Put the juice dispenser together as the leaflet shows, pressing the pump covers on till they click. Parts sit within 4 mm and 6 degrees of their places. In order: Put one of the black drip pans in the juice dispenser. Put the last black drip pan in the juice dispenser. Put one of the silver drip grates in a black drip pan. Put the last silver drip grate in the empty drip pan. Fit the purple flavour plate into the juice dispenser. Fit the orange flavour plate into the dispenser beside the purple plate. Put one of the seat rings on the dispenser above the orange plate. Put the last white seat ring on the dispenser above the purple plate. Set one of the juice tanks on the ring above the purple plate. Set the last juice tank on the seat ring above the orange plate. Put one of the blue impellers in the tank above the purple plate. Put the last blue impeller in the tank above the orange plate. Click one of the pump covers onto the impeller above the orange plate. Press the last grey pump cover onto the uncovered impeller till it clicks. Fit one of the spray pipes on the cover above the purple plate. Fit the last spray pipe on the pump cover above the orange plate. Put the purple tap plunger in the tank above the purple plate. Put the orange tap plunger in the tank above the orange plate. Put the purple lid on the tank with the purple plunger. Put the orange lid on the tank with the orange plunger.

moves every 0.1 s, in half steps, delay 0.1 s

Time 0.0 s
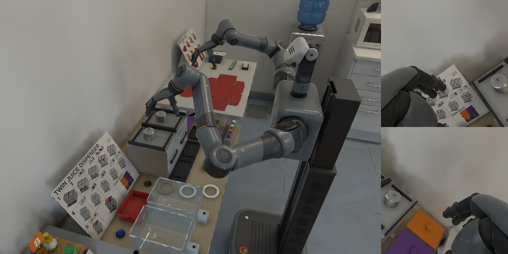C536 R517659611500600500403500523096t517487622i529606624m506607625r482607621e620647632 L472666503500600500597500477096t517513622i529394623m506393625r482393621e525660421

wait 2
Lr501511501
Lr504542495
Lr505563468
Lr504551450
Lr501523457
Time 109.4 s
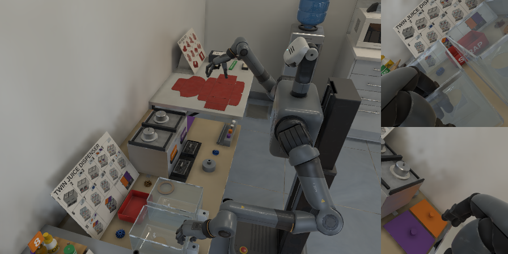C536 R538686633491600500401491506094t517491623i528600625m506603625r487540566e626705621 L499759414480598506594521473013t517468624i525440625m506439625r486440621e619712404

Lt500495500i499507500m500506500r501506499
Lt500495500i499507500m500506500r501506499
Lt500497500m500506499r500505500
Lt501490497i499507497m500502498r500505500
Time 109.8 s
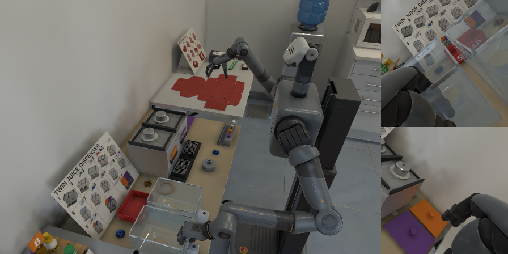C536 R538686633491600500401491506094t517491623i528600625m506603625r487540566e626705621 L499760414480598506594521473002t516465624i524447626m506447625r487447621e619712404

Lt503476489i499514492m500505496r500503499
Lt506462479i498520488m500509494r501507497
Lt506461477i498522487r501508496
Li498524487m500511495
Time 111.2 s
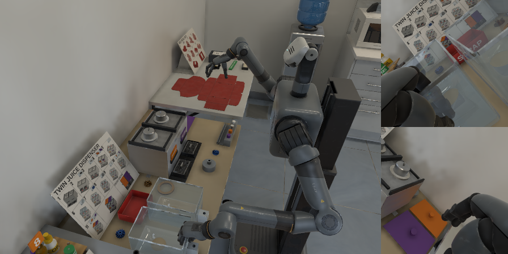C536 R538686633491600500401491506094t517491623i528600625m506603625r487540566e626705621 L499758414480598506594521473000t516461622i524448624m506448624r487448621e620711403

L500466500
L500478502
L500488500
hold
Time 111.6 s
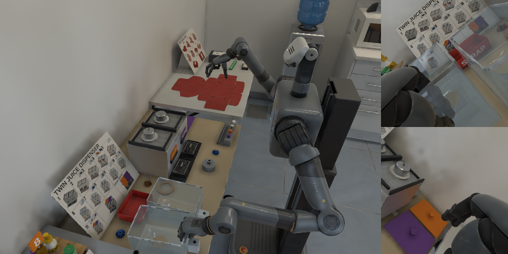C536 R538686633491600500401491506094t517491623i528600625m506603625r487540566e626705621 L499753414481598506594520474000t516461622i524448624m506448624r487448621e619710402

hold
L500496500501500504500
hold
L502488502
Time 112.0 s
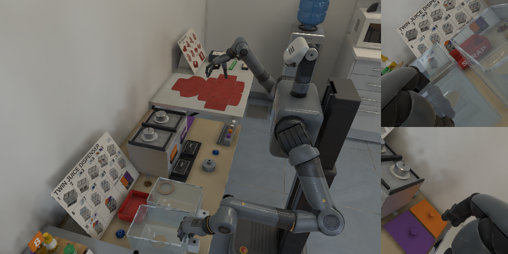C536 R538686633491600500401491506094t517491623i528600625m506603625r487540566e626705621 L499752414481598506594520474000t516461622i524448624m506448624r487449621e619710402

L501474506499500504500
L497456509499502506500
L495446509501502506500t507463479r501508496
L489438508
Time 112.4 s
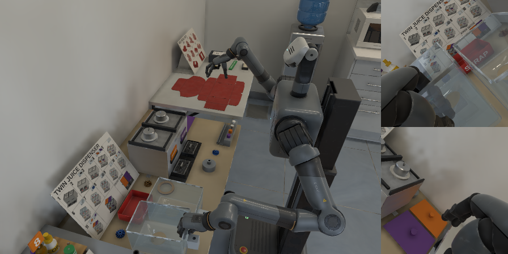C536 R538686633491600500401491506094t517491623i528600625m506603625r487540566e626705621 L498744415479598506594522473000t516461622i524448624m506448624r487449621e619709401

L485434506501502504500
L479430505
L474430504501502504500
L469426507501502506500
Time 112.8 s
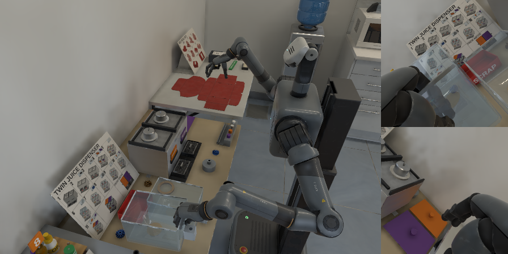C536 R538686633491600500401491506094t517491623i528600625m506603625r487540566e626705621 L495732416479597507593522472000t517461622i524448624m506448624r487449621e615707397

L461422508
L451416513
L445414524501500506500
L443420539501502506500
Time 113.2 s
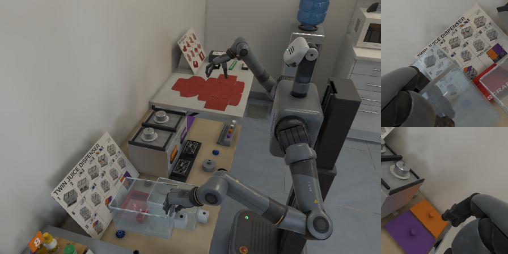C536 R538686633491600500401491506094t517491623i528600625m506603625r487540566e626705621 L483713419477597507593524471000t517461622i524448624m506449624r487449621e599702391

L446428557
L454438572499502506500
L462450584
L471460593
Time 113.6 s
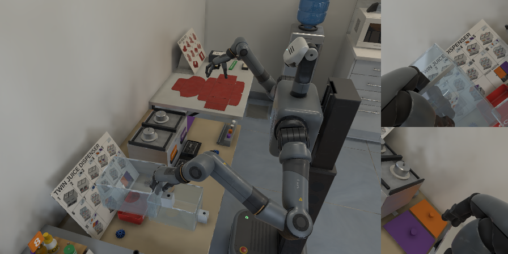C536 R538686633491600500401491506094t517491623i528600625m506603625r487540566e626705621 L473701432476597507592525470000t517461622i524448624m506449624r487449621e584697389

L477466601
L483474602
L487478605
L492480606m500509495r501508495
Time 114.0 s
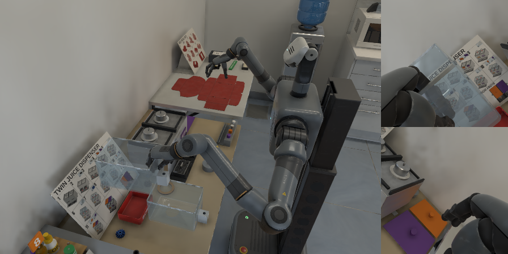C536 R538686633491600500401491506094t517491623i528600625m506603625r487540566e626705621 L468695457476597507592525470000t517461622i524448624m506449624r487449621e564691392

L494482606
L497484606
L502486607503502506500
L504486607
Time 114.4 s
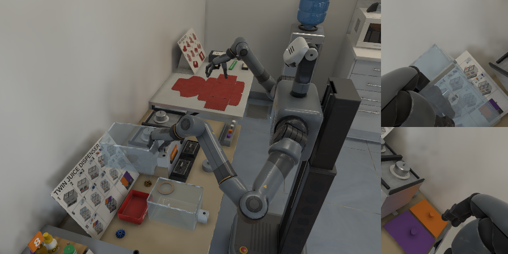C536 R538686633491600500401491506094t517491623i528600625m506603625r487540566e626705621 L467692478476597507592525469000t517461622i524448624m506449624r487449620e551690399

L508486606
L512488607
L514490607
L516490605
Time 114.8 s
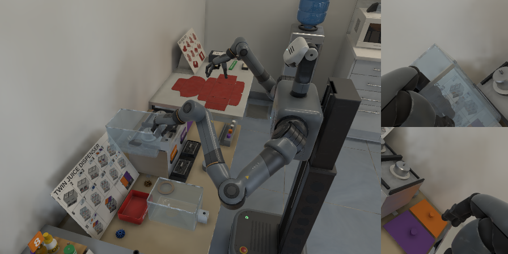C536 R538686633491600500401491506094t517491623i528600625m506603625r487540566e626705621 L468690505475597508591526469000t517461622i524448624m506449624r487449620e534692418

L520488604501500504500
L525488603e459488581
L529488603e465486580
L531490601e472488585
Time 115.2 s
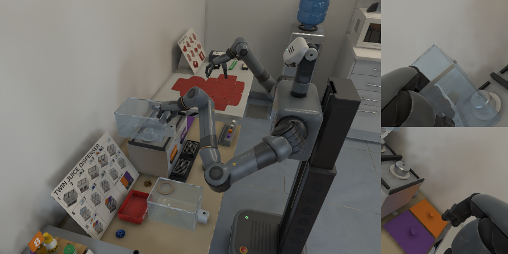C536 R538686633491600500401491506094t517491623i528600625m506603625r487540566e626705621 L473689525475596507591526469000t517461622i524448624m506449624r487449620e526691432

L533490600501502504500e480488586
L537490600e485484587
L539492599e491484586
L541496599e497484585
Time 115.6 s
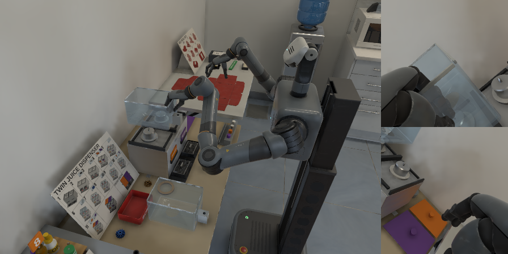C536 R538686633491600500401491506094t517491623i528600625m506603625r487540566e626705621 L480688548475596507591527468000t517461622i524448624m506449624r487449620e521688452

L543498597e502482583
L540506591503502506500e509488575
L535514584e514492567
L526520567e510486551
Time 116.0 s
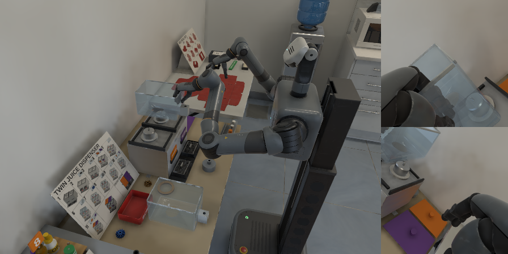C536 R538686633491600500401491506094t517491623i528600625m506603625r487540566e626705621 L489689569474596508591527468000t517461622i524448624m506449624r487449620e522684471

L513522545e502480526
L503518522e497482509
hold
L500498498501500504500
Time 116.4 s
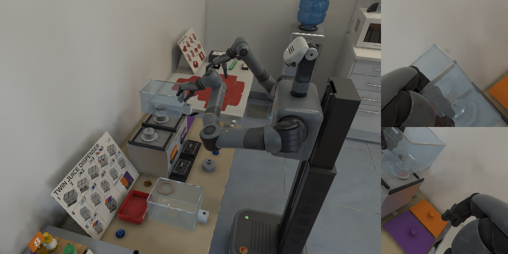C536 R538686633491600500401491506094t517491623i528600625m506603625r487540566e626705621 L491694578474596508590528468000t517461622i524448624m506449624r487449620e523681478

hold
hold
hold
hold
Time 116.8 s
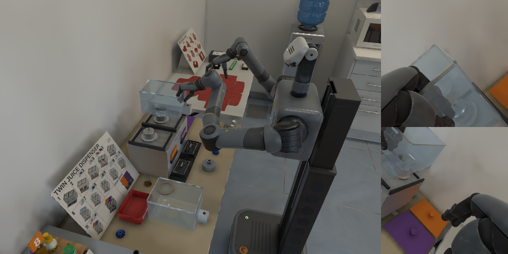C536 R538686633491600500401491506094t517491623i528600625m506603625r487540566e626705621 L491694578473596508590528468000t517461622i524448624m506449624r487449620e523680478

hold
L502498498
hold
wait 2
L500508498502502502500
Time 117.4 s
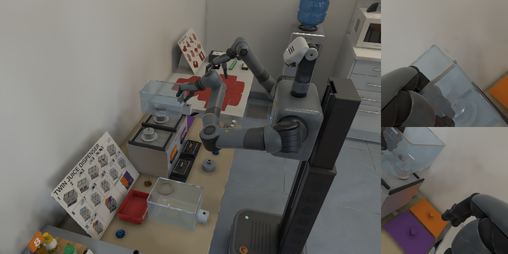C536 R538686633491600500401491506094t517491623i528600625m506603625r487540566e626705621 L491694578473596508590528468000t517461622i524448624m506449624r487449620e523681478

L497520496502504502500
L495526495500504502500
L497522496500504502500
L500516498
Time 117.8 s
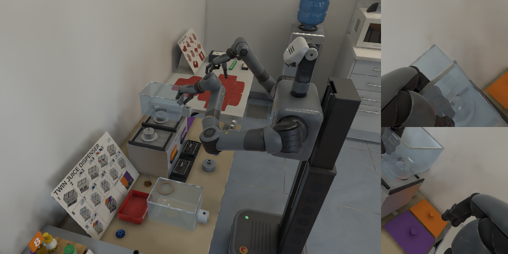C536 R538686633491600500401491506094t517491623i528600625m506603625r487540566e626705621 L490699578474596509590528466000t517461622i524448624m506449624r487449620e523683476

L502512500
L502512500
L502516500
L500524498
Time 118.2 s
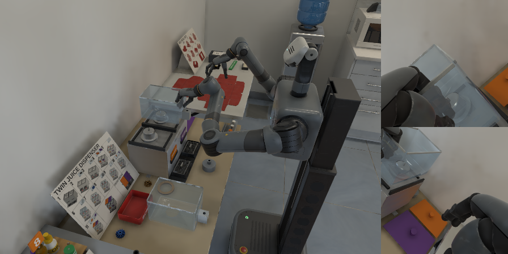C536 R538686633491600500401491506094t517491623i528600625m506603625r487540566e626705621 L490703578474596510590527465000t517461622i524448624m506449624r487449620e524685475

L500528498
L502526500
L502520500e499504494
L502508500
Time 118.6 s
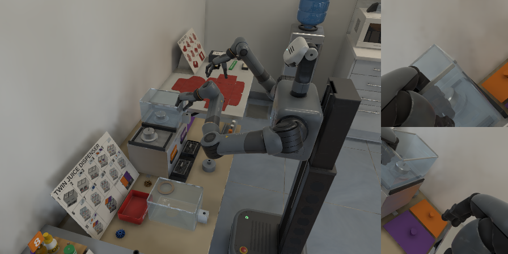C536 R538686633491600500401491506094t517491623i528600625m506603625r487540566e626705621 L490710578474596510590527465000t517461622i524448624m506449624r487449620e524688474

hold
hold
hold
L500498500500500500500t503480492i499513494m500505497r500504498
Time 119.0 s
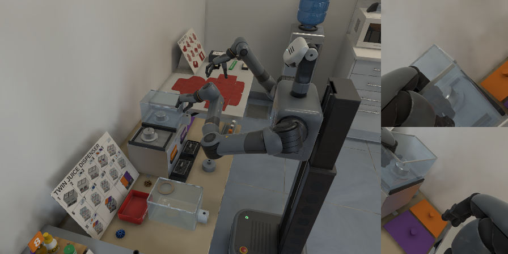C536 R538686633491600500401491506094t517491623i528600625m506603625r487540566e626705621 L490711578474596510590527465000t517461622i524448624m506449624r487449620e524688474

Lt500499500i500501500m500501500r500501500
Lt500501500i500499500m500499500r500499500
L502498498t500501500i500499500m500498500r500498500
Lt500501499i500498499m500498499r500497500
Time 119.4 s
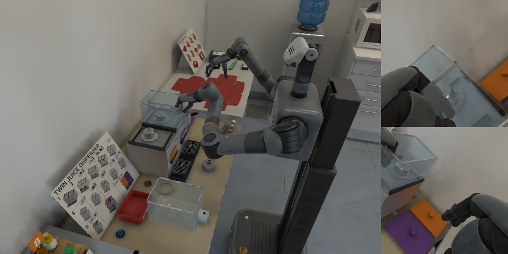C536 R538686633491600500401491506094t517491623i528600625m506603625r487540566e626705621 L490710578475596510590527465001t517464623i524446625m506447624r487448620e524688474

Lt500501499i500498499m500497499r500497500
Lt500508500i501490500m500491501r499491500
Lt500510500i501488500m500489501r499490500
Lt500506501i501491500m500491501r499490501
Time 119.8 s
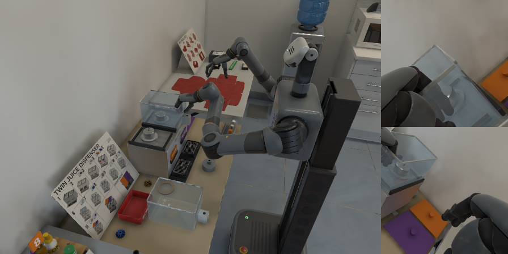C536 R538686633491600500401491506094t517491623i528600625m506603625r487540566e626705621 L490710578474596510590527465012t517469623i525440624m506441624r486442620e524688474

L500500500
L500488500
L500472500
L502452500
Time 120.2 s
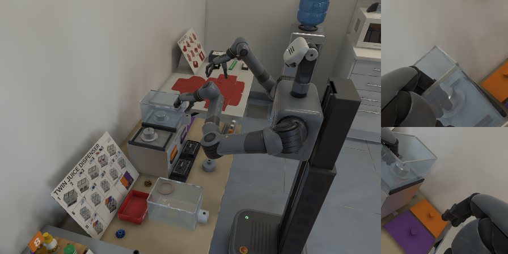C536 R538686633491600500401491506094t517491623i528600625m506603625r487540566e626705621 L490708578474596510590528465022t517473623i525434624m506434624r486434621e524687474

L502436500t500501500i500499500m500498500r500498500
L500426498500502500500t500503500i500497500m500497500r500496500
L499424496500504500500m500497500r500497500e490466501
L494430485500514500500e485468482
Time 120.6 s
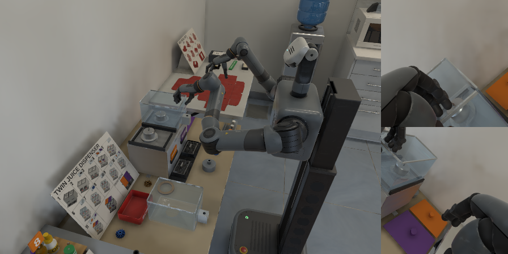C536 R538686633491600500401491506094t517491623i528600625m506603625r487540566e626705621 L490694577474596510589528464026t517474624i525432624m506432624r486432621e523683476

L489440467500526500500e483482452
L484454450500532498500e484496436
L483470438500534498500e488504421
L481482430500536498500
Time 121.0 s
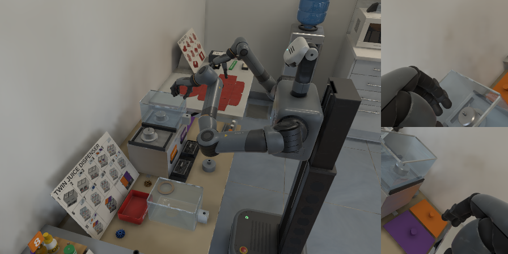C536 R538686633491600500401491506094t517491623i528600625m506603625r487540566e626705621 L487682569477596515581527447028t517476624i526431624m506431624r485431621e519678467

L483492426500538498500
L484504419500536498500
L485514411498536498500
L488524405498534498500
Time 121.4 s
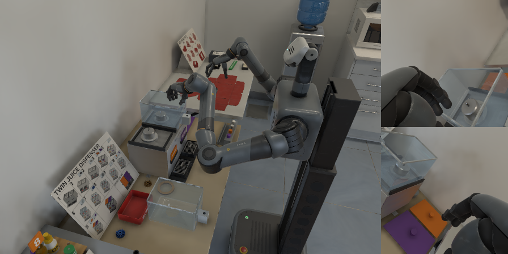C536 R538686633491600500401491506094t517491623i528600625m506603625r487540566e626705621 L483682550484597520560526424028t517476624i526431624m506431624r485431621e521682441

L490534402497532496500
L494540404497530496500
L496546406500526498500
L498550405500524498500
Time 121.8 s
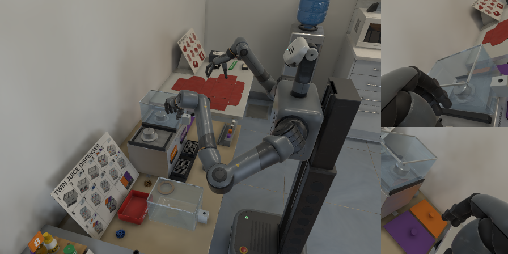C536 R538686633491600500401491506094t517491623i528600625m506603625r487540566e626705621 L482691528490597523542525413028t517476624i526431624m506431624r485431621e530686421

L500552407498522498500
L503552409498520500500
L503552409498520500500
L503550409498518498500
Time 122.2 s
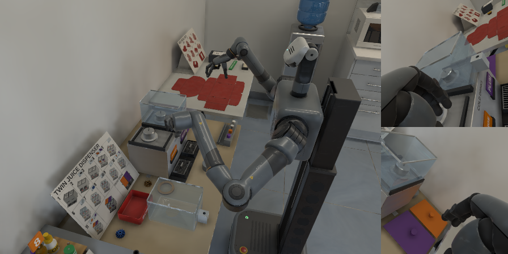C536 R538686633491600500401491506094t517491623i528600625m506603625r487540566e626705621 L483701510492597524529525408028t517476624i526431624m506431624r485431621e539687409

L502550407498516498500
L504548406498516498500
L504546406498516498500
L504544404498518498500
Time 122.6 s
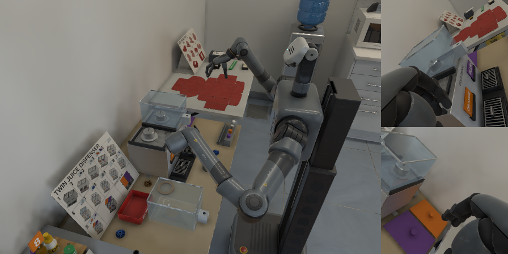C536 R538686633491600500401491506094t517491623i528600625m506603625r487540566e626705621 L484713487496597523516524404028t517476624i526431624m506431624r485431621e553688396

L504544404498518500500
L502546405498520500500
L500546405498522498500e519500489
L498548405498524498500e507498495
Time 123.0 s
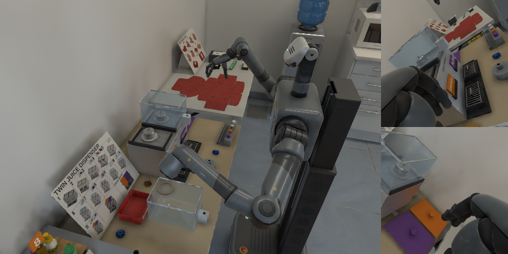C536 R538686633491600500401491506094t517491623i528600625m506603625r487540566e626705621 L485722469499597523503523403028t517476624i526431624m506431624r485431621e560688393

L496550406498526498500
L495550414498528500500
L495548424498528500500
L495538440496524499500
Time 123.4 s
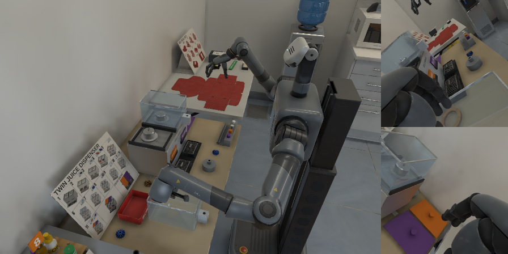C536 R538685633491600500401491506094t517491623i528600625m506603625r487540566e626705621 L484733447504597523481523404028t517476624i526431624m506431624r485431621e559690394

L496528458496518499500
L497516478498510500500
L499506492
hold
